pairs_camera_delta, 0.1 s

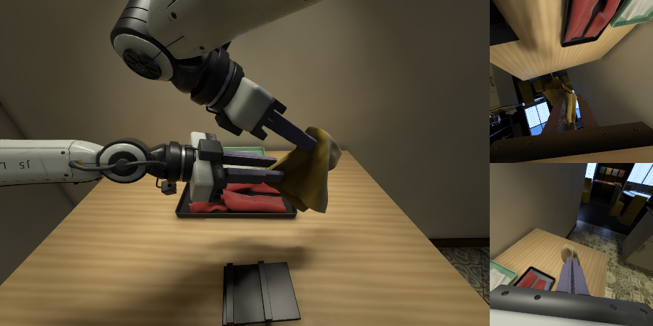R 106 -38 332, 77 34 54, 31 53 -79, 3. L 58 13 389, 91 7 41, -24 -71 66, 29. Base. Head 0 34. Camera 453, 0 -82 -57

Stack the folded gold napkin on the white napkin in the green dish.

R: position x=+0 y=+0 z=+0 grip=-3 | L: position x=-1 y=-3 z=+1 rotation rx=+0.1 ry=+0.0 rz=+0.0 grip=+3 | base forward=+0 left=+0 turn_left=+0.0 | head pan=+0.1 tilt=+0.1
